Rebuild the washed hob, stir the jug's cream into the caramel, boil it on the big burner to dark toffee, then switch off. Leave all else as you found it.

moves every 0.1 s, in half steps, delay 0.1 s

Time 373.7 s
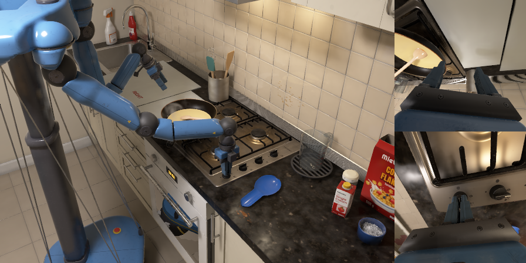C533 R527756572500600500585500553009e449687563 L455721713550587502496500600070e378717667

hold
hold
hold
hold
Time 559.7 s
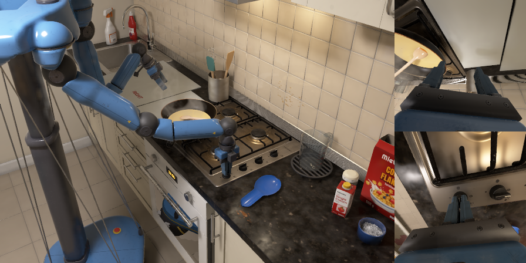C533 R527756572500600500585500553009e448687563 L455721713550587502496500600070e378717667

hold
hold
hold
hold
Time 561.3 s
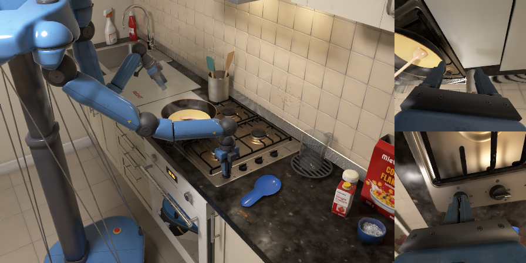C533 R527756572500600500585500553009e448687563 L455721713550587502496500600070e378717667

hold
hold
hold
hold
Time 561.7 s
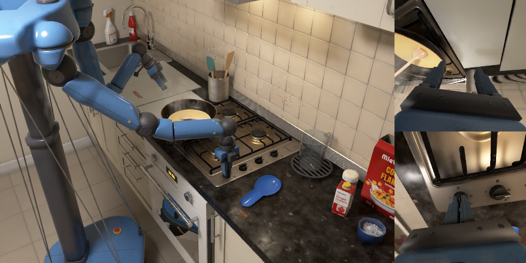C533 R527756572500600500585500553009e448687563 L455721713550587502496500600070e378717667

hold
hold
hold
hold
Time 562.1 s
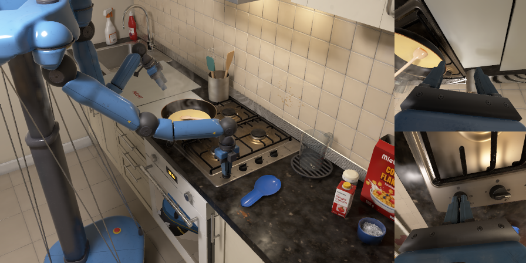C533 R527756572500600500585500553009e448687563 L455721713550587502496500600070e378717667

hold
hold
hold
hold
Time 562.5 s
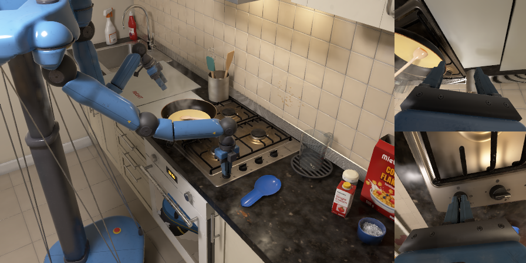C533 R527756572500600500585500553009e448687563 L455721713550587502496500600070e378717667

hold
hold
hold
hold
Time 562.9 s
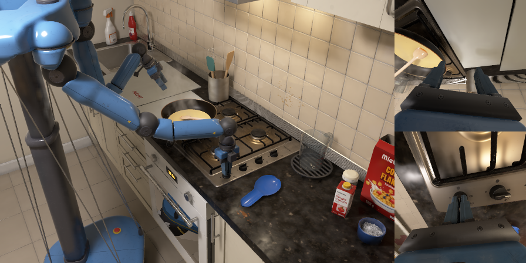C533 R527756572500600500585500553009e448687563 L455721713550587502496500600070e378717667

hold
hold
hold
hold
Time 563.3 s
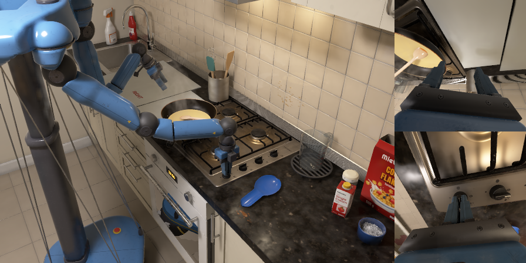C533 R527756572500600500585500553009e448687563 L455721713550587502496500600070e378717667

hold
hold
hold
hold
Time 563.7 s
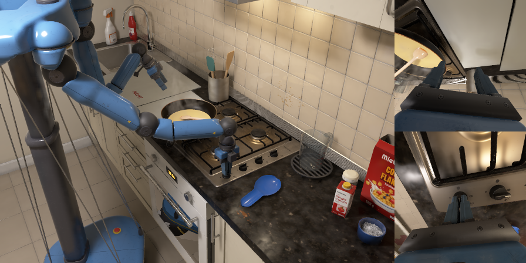C533 R527756572500600500585500553009e448687563 L455721713550587502496500600070e378717667

hold
hold
hold
hold
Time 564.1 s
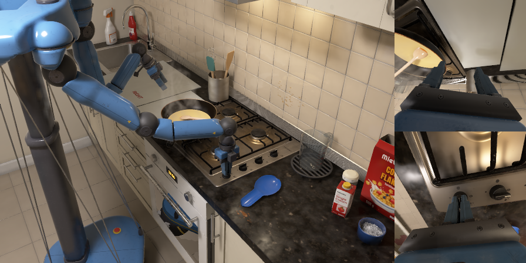C533 R527756572500600500585500553009e448687563 L455721713550587502496500600070e378717667

hold
hold
hold
hold
